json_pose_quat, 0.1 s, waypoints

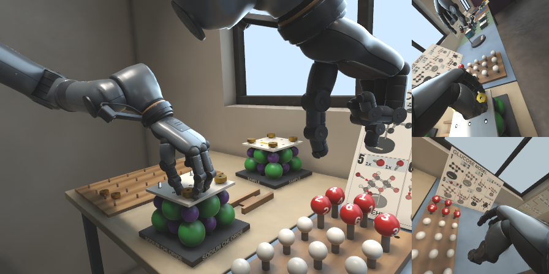R 502 -399 244, 0 0 -100, 92 -40 0, 40, tips 17 8 124, 27 84 125, 6 44 75, -13 40 67. L 440 -125 127, 0 1 -100, -46 89 1, 18, tips 17 -32 123, 25 -68 124, 6 -64 123, -13 -40 59. Base. Camera 174 -570 329, 57 80 -20, 80 -59 -8
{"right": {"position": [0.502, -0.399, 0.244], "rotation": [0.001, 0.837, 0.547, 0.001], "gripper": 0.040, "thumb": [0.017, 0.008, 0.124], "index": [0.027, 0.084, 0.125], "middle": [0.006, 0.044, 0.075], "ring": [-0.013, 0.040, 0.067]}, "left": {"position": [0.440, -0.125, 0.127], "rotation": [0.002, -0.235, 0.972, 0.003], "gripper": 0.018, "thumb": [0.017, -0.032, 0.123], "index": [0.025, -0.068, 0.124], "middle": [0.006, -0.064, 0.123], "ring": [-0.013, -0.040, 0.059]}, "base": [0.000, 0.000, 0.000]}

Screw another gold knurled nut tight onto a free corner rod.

{"right": {"rotation": [0.000, 0.837, 0.548, 0.004], "gripper": 0.039, "ring": [-0.013, 0.041, 0.067]}, "left": {"position": [0.440, -0.126, 0.128], "rotation": [-0.003, -0.020, 1.000, 0.002], "gripper": 0.003, "thumb": [0.019, -0.044, 0.119], "index": [0.024, -0.061, 0.123], "middle": [0.006, -0.061, 0.122], "ring": [-0.013, -0.041, 0.057]}}
